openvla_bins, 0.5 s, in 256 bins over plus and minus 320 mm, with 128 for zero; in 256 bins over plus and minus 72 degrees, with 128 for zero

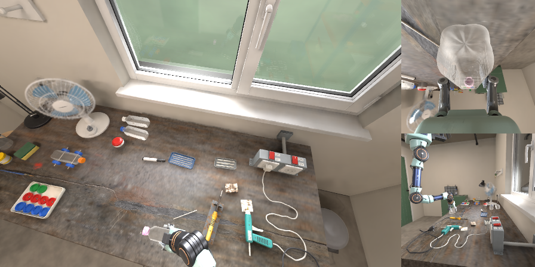R -152 432 646, -55 35 76, -20 83 -52, 50. Base. Camera 845, 0 -54 -84

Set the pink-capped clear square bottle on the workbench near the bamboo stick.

131 138 139 128 128 128 194 128 128 128
